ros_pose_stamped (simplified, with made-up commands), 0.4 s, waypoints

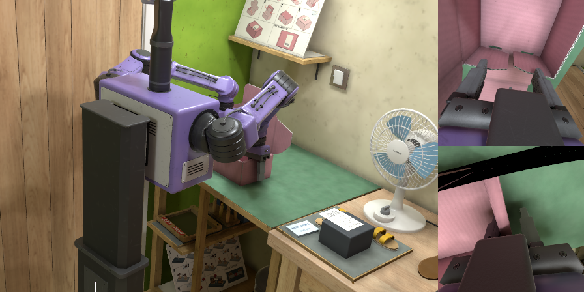R 519 -52 30, -2 -17 -99, -14 -98 17, 32. L 557 165 102, 0 -1 -100, -99 15 0, 79. Base. Camera -941 -1040 864, 72 58 -38, 66 -75 10
right_pose: {position: {x: 0.5193, y: -0.0520, z: 0.0297}, orientation: {x: 0.994, y: -0.070, z: -0.004, w: 0.085}}
right_gripper: {position: 0.0318}
left_pose: {position: {x: 0.5565, y: 0.1647, z: 0.1021}, orientation: {x: 0.652, y: -0.758, z: 0.003, w: 0.000}}
left_gripper: {position: 0.0790}
base: {forward: 0.0000, left: 0.0000, turn_left: 0.000}

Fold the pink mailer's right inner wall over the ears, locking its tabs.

right_pose: {position: {x: 0.5223, y: -0.0511, z: 0.0186}, orientation: {x: 0.994, y: -0.070, z: -0.004, w: 0.085}}
right_gripper: {position: 0.0188}
left_pose: {position: {x: 0.5575, y: 0.1661, z: 0.0872}, orientation: {x: 0.652, y: -0.758, z: 0.001, w: 0.000}}
left_gripper: {position: 0.0814}
base: {forward: 0.0000, left: 0.0000, turn_left: -0.001}
